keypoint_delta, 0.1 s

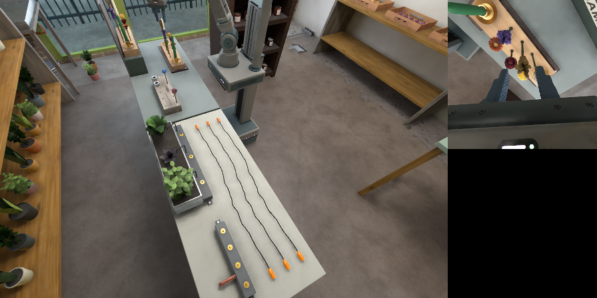R -411 591 1451, 0 100 1, -98 0 18, 41. Base. Camera 873, 3 83 55, 100 -4 0

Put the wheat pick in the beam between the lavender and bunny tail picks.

R500494500 B500500500
